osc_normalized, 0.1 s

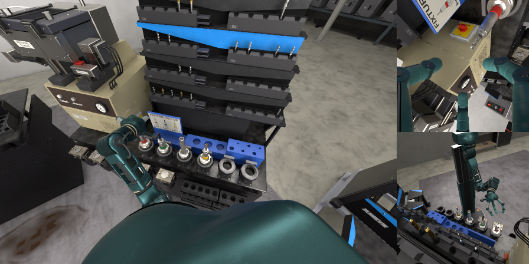R 622 -43 335, 78 -7 -62, -4 99 -16, 70, tips 0 -44 152, 37 21 153, -38 22 152. Base. Head -35 52. Camera 91 -43 835, 50 -35 -79, -57 -82 0

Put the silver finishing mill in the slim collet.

[-0.034, 0.003, 0.002, -0.011, 0.009, 0.012, 0.05, 0.000, 0.000, 0.000, 0.000, 0.000, 0.000, 0.000, 0.000, 0.000, 0.000, 0.000, 0.000, 0.000, 0.000]
